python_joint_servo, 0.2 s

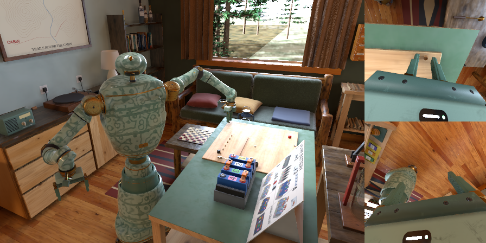R joints 16 51 3 113 164 164 124, 374 -430 47, -9 0 -100, 0 -100 0, 110. L joints 72 121 -105 82 131 -65 -6, 91 721 37, 1 -1 -100, -42 91 -1, 30. Torso joints 306. Base. Camera 1403 -418 802, -80 44 -41, 49 87 -2
right.servo_j([0.275, 0.899, 0.049, 1.967, 2.861, 2.862, 2.158])
right.gripper.move(0.110)
left.servo_j([1.250, 2.115, -1.834, 1.435, 2.281, -1.135, -0.104])
left.gripper.move(0.030)
torso.move(0.306)
base.move(0.000, 0.000, 0.000)

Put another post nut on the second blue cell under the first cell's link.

left.servo_j([1.262, 2.102, -1.864, 1.424, 2.275, -1.110, -0.115])
